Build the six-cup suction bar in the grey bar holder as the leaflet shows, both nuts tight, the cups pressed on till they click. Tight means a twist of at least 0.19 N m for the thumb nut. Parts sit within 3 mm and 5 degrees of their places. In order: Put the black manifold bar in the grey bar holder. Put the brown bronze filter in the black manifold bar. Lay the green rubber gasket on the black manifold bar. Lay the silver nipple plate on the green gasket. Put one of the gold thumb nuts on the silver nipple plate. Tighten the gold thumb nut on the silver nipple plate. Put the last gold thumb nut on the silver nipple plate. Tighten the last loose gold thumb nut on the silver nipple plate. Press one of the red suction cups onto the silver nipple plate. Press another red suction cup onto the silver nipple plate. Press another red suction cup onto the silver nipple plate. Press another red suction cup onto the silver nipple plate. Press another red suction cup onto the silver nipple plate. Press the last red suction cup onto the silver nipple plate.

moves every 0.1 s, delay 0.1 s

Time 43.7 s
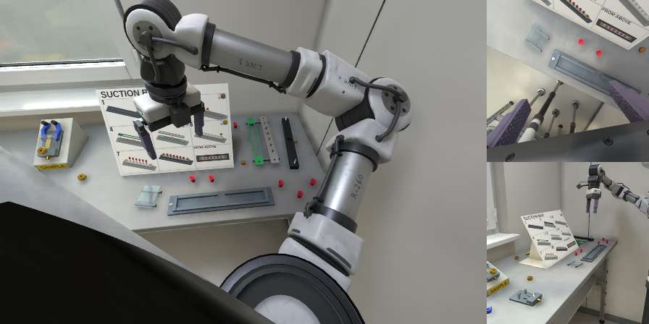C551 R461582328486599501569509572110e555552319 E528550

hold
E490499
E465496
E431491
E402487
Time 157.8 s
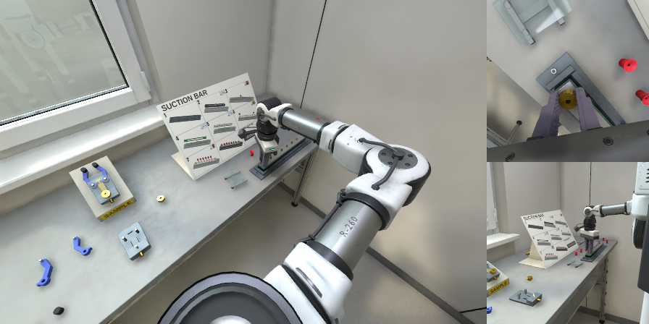C546 R518639383500600501491499600023e565567305 E491546

R501500499499557500500
R501500499500557500500
R501500498499557500500
R500500499499557500500e498495501
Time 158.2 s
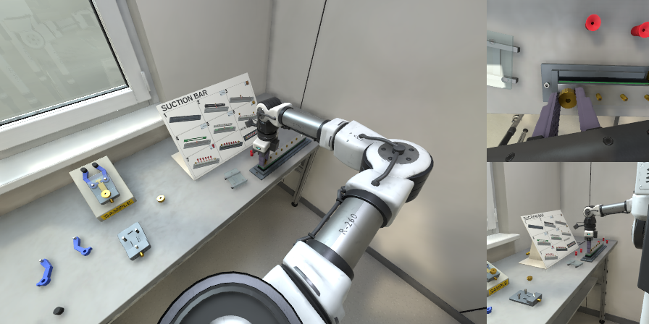C546 R518639383499600501568500573023e564564306 E491546

R500500499499557500500
R500500499499556500500
R500500498499556500500
R500500498499557500500
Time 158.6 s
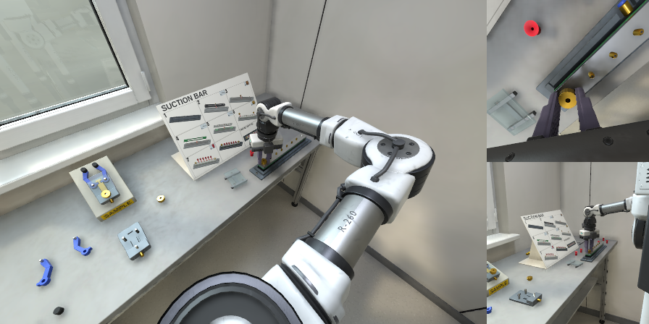C546 R518639383500600501600500500022e563561306 E491546

R500500498499557500500
R500500498499557500500
R500500499499557500500
R500500499499557500500e496492501
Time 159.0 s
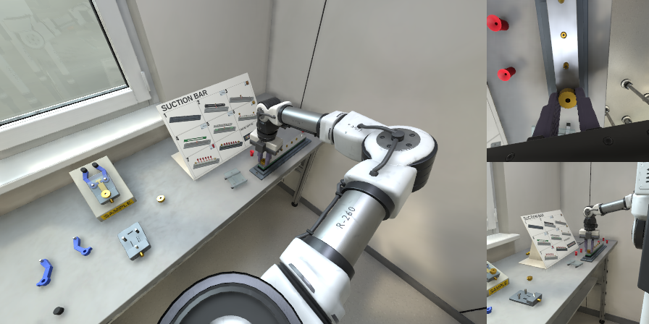C546 R518639383500600501559501419022e562557306 E491546

R500500499499557500500
R500500498499557500500
R500500498499557500515
R500500499499556500509
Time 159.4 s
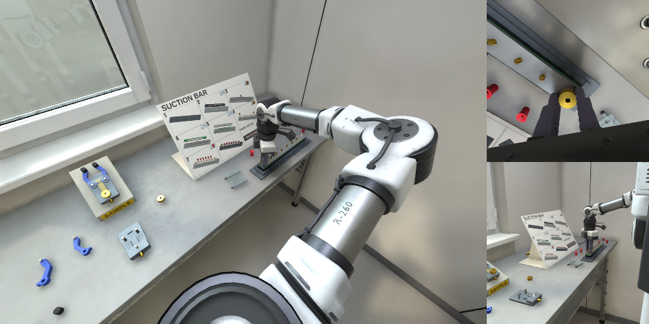C546 R518639383500600501489501401022e560553306 E491546

R500500499499553500500
R500500499499535500500
R500500499499511500500
R500500500500480500500
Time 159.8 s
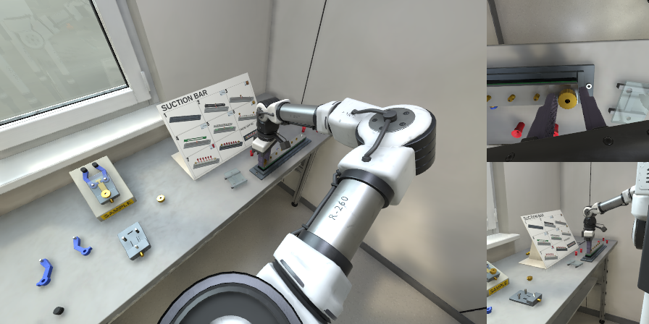C546 R518639383500600500443500418031e558549307 E491546

R500500500500456500500
R500500499500445500500e508515499
R500500500500444500500
R500500500500444500500
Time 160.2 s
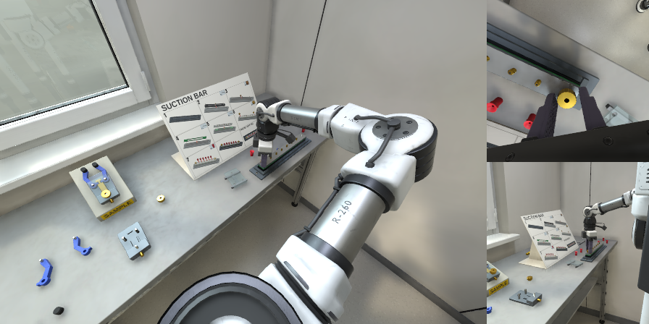C546 R518639382500600500521500402031e560555306 E491546

R500500500500443500500
R500500500500443500500
R500500500500443500500
R500501500500443500500
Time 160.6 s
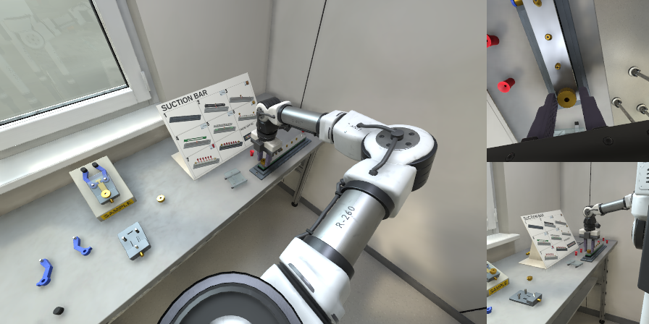C546 R518639382500600500581500441031e562559306 E491546

R500500500500443500500
R500500500500443500500
R500500500500443500500
R499500500500444500500
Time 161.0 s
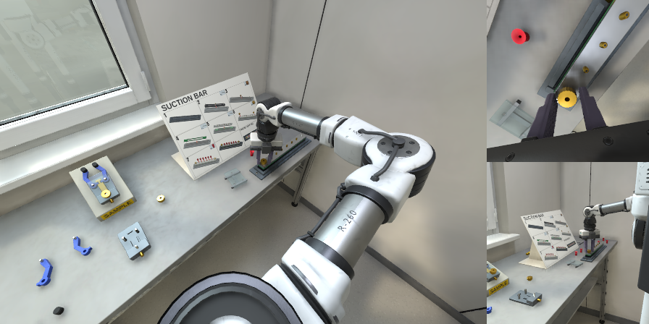C546 R518639383500600500598500520031e564562306 E491546

R499500500500444500500
R500500500500443500500
R500500500500443501500
R500501500499443500500
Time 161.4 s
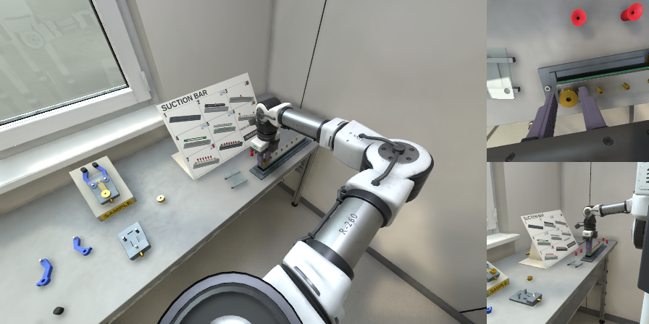C546 R518639382500600500551500586031e565566305 E491546

R500500500500443500500
R499500500500443500500
R500500500500444500500
R500500500500444500500
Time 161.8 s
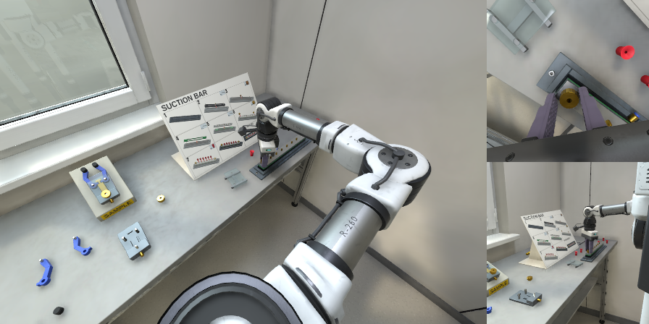C546 R518639382500600500471500596031e565568306 E491546

R500500500500443500500
R500500500500443500500
R500500500500443500500
R500500500499443500500
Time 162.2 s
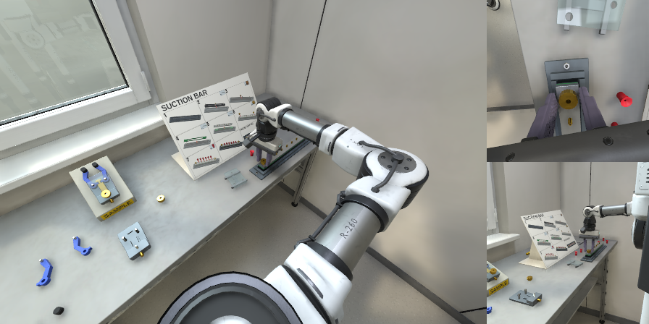C546 R518639382500600500410500543031e566570305 E491546

R500500500499447500469
R500500500500466500500
R500500500500489500500
R500500500500517500500
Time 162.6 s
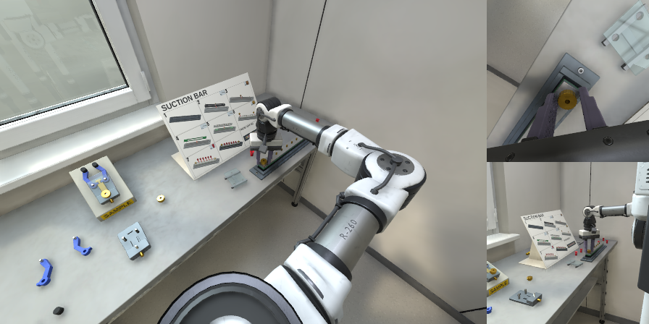C546 R518639382500600500400500494031e565571306 E491546

R500500501500540500500
R500500500500550500500
R500500500500552500500
R500500500500552500500
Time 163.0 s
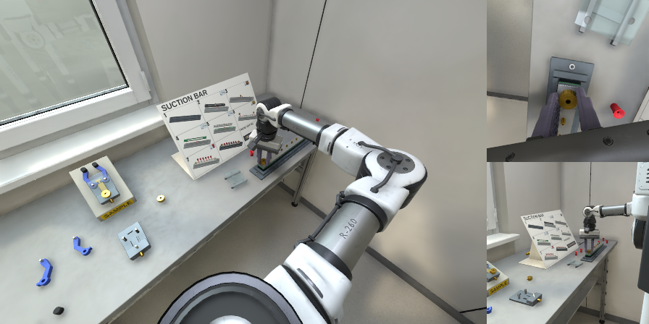C546 R518639382500600500417500556024e565570306 E491546

R501500500500552499500
R501500500500552499500
R501500500500553500500
R501500499500553500500
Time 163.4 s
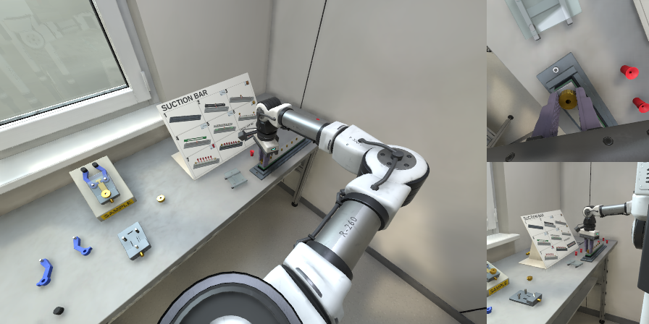C546 R518639383499600500479500598024e565568306 E491546

R501500499500552499500
R501500499499552499500
R501500498499552500500
R501500498499552500500e500496499
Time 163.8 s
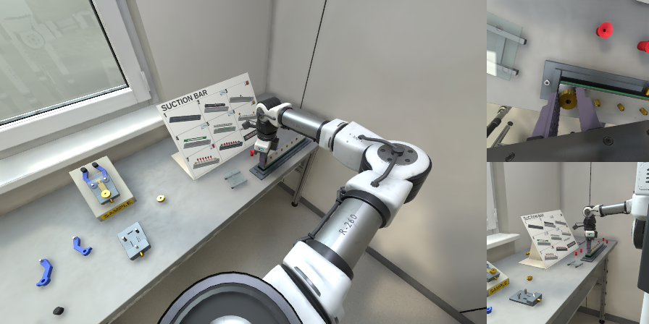C546 R518639383499600501552500585024e564565306 E491546

R501500498499552499500
R501501498499552499500
R500500498499549499500
R500500498499531500500
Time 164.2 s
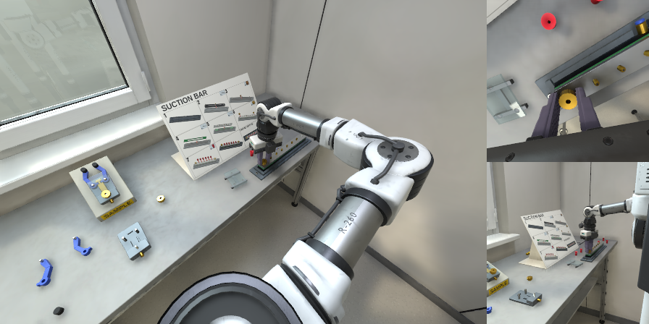C546 R518639383500600501596500527024e564563306 E491546

hold
R500500498500502499500
hold
hold
